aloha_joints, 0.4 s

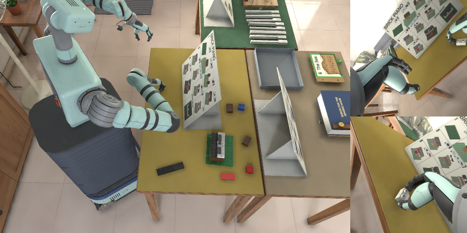R joints 54 28 -75 118 59 -127 141, 384 -22 803, 0 0 -100, 100 -10 0, 37, tips 13 15 104, 18 64 105, 4 64 105. L joints 55 79 -47 128 86 -66 50, 447 202 959, 0 0 -100, -82 57 0, 39, tips 12 -13 104, 18 -65 105, 3 -65 105. Torso joints 237. Base. Camera -3 -830 2014, 27 44 -86, 85 -53 0
[0.960, 1.378, -0.828, 2.241, 1.494, -1.159, 0.871, 0.48, 0.012, -0.013, 0.104, 0.018, -0.065, 0.105, 0.003, -0.065, 0.105, 0.950, 0.480, -1.312, 2.064, 1.022, -2.208, 2.470, 0.45, 0.013, 0.015, 0.104, 0.018, 0.064, 0.105, 0.004, 0.064, 0.105, 0.237, 0.000, 0.000, 0.000]

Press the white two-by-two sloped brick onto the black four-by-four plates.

[0.960, 1.378, -0.828, 2.241, 1.494, -1.159, 0.870, 0.49, 0.013, -0.013, 0.104, 0.018, -0.065, 0.105, 0.003, -0.066, 0.105, 0.945, 0.481, -1.319, 2.059, 1.007, -2.194, 2.465, 0.39, 0.013, 0.020, 0.104, 0.018, 0.060, 0.105, 0.004, 0.063, 0.105, 0.237, 0.000, 0.000, 0.000]
